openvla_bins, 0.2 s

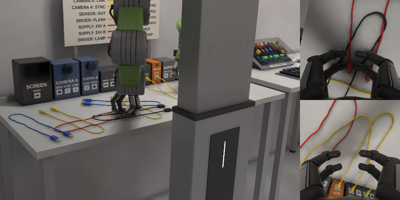R 161 -110 1931, -3 95 30, -48 25 -84, 40, tips 18 -28 131, 18 28 130, -18 28 131, -18 -28 131. L -108 62 1589, -20 98 9, -78 -21 58, 17, tips 18 18 131, 18 -14 130, -18 -15 131, -18 15 131. Base. Camera 551, 2 -95 -30

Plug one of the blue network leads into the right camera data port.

128 128 128 128 128 128 83 128 128 128 128 128 128 128 128 128 128 128 128 128 131 129 128 128 128 17 128 126 128 128 130 128 128 130 128 128 126 128 128 128 128
